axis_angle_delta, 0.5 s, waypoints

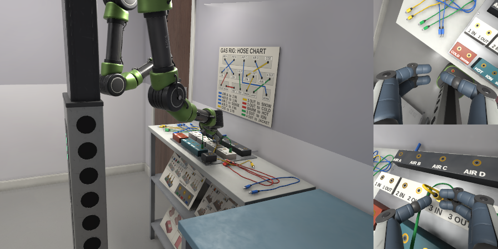R 520 112 906, 55 43 -72, 42 -88 -20, 12, tips 0 -16 129, 12 15 130, -12 13 130. L 356 339 1062, 0 30 -95, 46 -85 -27, 16, tips 0 17 129, 12 -16 131, -12 -16 131. Base. Camera -215 -1117 1334, 41 88 -24, 91 -42 3

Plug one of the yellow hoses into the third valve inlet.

right position: 0.3 0.1 0.6; rotation: -0.81 -0.59 -0.05 0.8; gripper: 1.2; thumb: 0.0 0.2 0.1; index: 0.0 -0.2 0.0; middle: 0.0 -0.1 0.1
left position: 0.0 0.0 0.0; rotation: -0.10 -0.07 -0.99 0.3; gripper: 1.6; thumb: 0.0 0.0 0.0; index: 0.0 0.0 0.0; middle: 0.0 0.0 0.0
base: 0.0 0.0 0.0
